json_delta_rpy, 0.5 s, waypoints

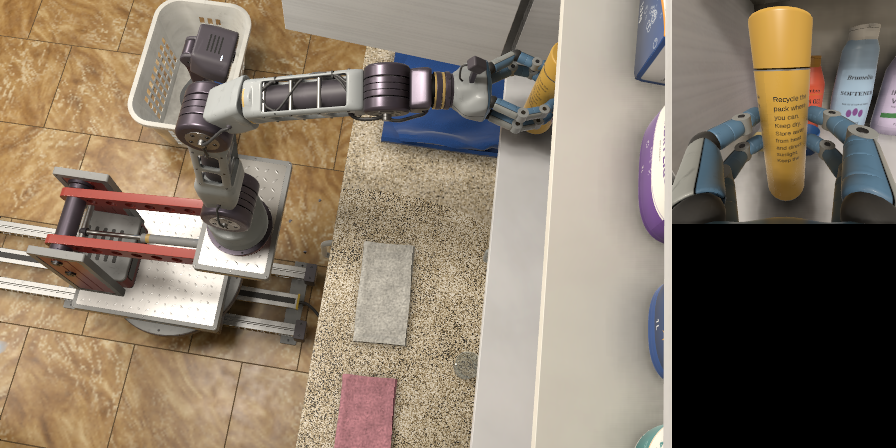R 915 35 1588, 99 15 -1, 15 -99 -1, 47, tips 18 -31 147, 18 32 146, -18 32 147, -18 -31 146. Base. Camera 695 -595 2568, -7 34 -94, 99 16 -1

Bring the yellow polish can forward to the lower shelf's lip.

{"arm": {"position": {"x": -8.2, "y": -182.5, "z": 6.2}, "rotation": {"roll": 0.0, "pitch": -0.3, "yaw": -8.0}, "grip": 0.26, "thumb": {"thumb_x": 0.0, "thumb_y": 16.8, "thumb_z": -4.5}, "index": {"index_x": 0.0, "index_y": -25.7, "index_z": -7.9}, "middle": {"middle_x": 0.0, "middle_y": -25.8, "middle_z": -7.8}, "ring": {"ring_x": 0.0, "ring_y": 24.6, "ring_z": -7.7}}, "base": {"forward": -0.1, "left": 0.0, "turn_left": 0.0}}
